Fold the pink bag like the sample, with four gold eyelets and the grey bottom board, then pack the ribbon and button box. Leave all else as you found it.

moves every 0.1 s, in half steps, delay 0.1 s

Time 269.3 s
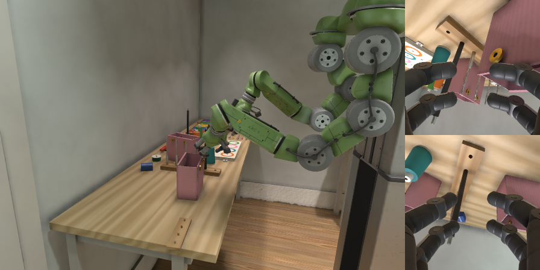C514 R531566537454588507508512401032t518476646i518524646m482524646r482476646e626550523 L508582506486574566413523456031t519524631i518477631m482476631r482524631e584559436

L492496506488536511500
L491500508486536510500
L491500508486534510500
R502500501 L491502508488534511500
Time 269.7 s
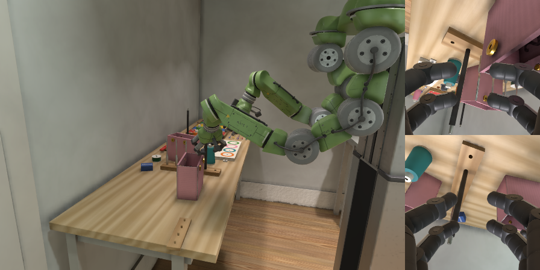C514 R531566537454588507508512401032t518476646i518524646m482524646r482476646e626550523 L506582507497579561403513478031t519524631i518477631m482476631r482524631e576555440

L489504507488534511500
L489502507488536511500
L491502508486536510500
L493502508488532511500
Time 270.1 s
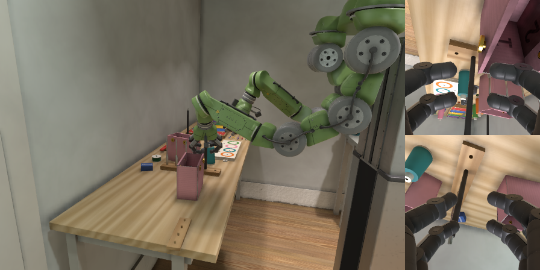C514 R531566537454588507508512401032t518476646i518524646m482524646r482476646e626550523 L504583509506584553400505503031t519524631i518477631m482476631r482524631e568550444

L496500505494520506500
hold
hold
L501498498
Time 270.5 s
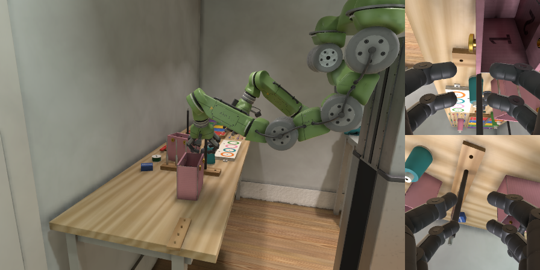C514 R531566537454588507508512401032t518476646i518524646m482524646r482476646e626550523 L503583510510587547402501519031t519524631i518477631m482476631r482524631e564547447

hold
L500502500
L497514501501496490500
L496526501502492480500
